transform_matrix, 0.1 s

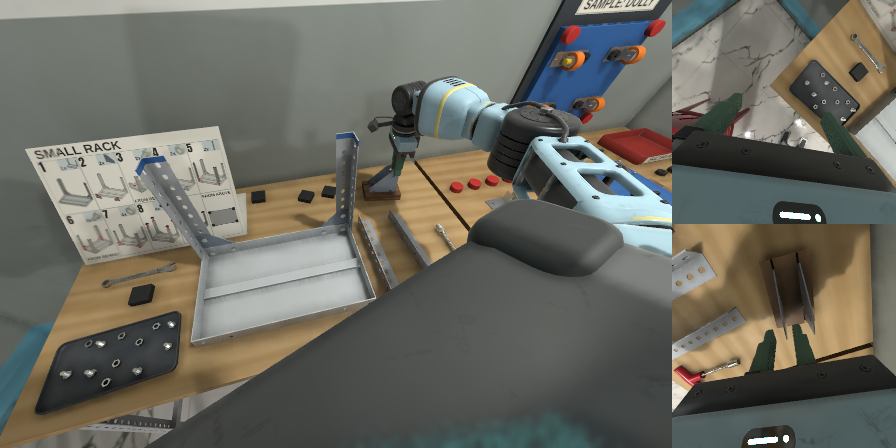R 568 -536 114, -1 -1 -100, 88 -47 0, 24. L 406 418 242, 34 8 -94, 25 -97 1, 110. Base. Head -32 49. Camera 130 -42 576, 56 -35 -75, -53 -85 0
right matrix: 0.467 0.884 -0.009 0.568 0.884 -0.467 -0.007 -0.536 -0.010 -0.005 -1.000 0.114; gripper: 0.024
left matrix: 0.907 0.252 0.336 0.406 0.239 -0.968 0.081 0.418 0.346 0.007 -0.938 0.242; gripper: 0.110
base: 0.000 0.000 0.000
head: -0.560 0.850

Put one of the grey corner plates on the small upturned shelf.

right matrix: 0.464 0.886 -0.008 0.570 0.886 -0.464 -0.008 -0.534 -0.011 -0.003 -1.000 0.100
left matrix: 0.907 0.252 0.336 0.407 0.239 -0.968 0.081 0.419 0.346 0.007 -0.938 0.242
